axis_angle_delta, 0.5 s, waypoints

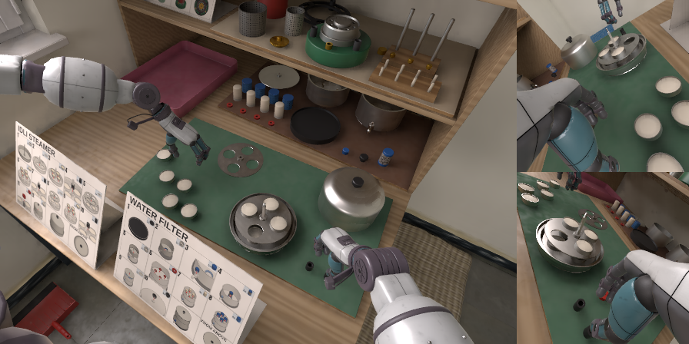R 614 -279 111, 0 1 -100, 69 73 1, 38, tips 21 29 153, 34 87 154, 9 87 154. L 675 302 106, 2 0 -100, -34 94 -1, 70, tips 21 -13 153, 34 -103 155, 9 -103 154. Base. Camera 201 -303 926, 53 34 -77, 58 -82 3

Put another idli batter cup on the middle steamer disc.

right position: 0.0 0.0 0.0; rotation: -0.65 0.76 0.01 0.1; gripper: 3.8; thumb: 0.0 -0.1 0.0; index: 0.0 0.0 0.0; middle: 0.0 -0.1 -0.1
left position: -0.8 13.7 -2.9; rotation: 0.06 0.04 1.00 2.4; gripper: 7.0; thumb: 0.0 0.1 0.0; index: 0.0 0.0 0.0; middle: 0.0 0.0 0.0
base: 0.0 0.0 0.0
